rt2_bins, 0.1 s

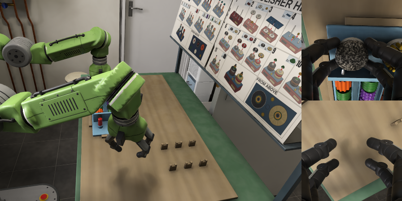R 552 -271 141, 17 30 -94, 87 -49 0, 44, tips 18 -30 146, 18 30 147, -18 30 146, -18 -30 147. L 488 173 50, 0 0 -100, 100 0 0, 34, tips 19 25 145, 18 -25 146, -18 -24 146, -18 25 146. Base. Camera 460 -701 582, 25 80 -54, 97 -24 9

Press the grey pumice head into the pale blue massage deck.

0 128 128 128 128 128 128 166 128 128 128 128 128 128 128 128 128 128 128 128 128 128 128 128 128 128 181 128 130 128 128 125 128 128 126 128 128 130 128 128 128 128
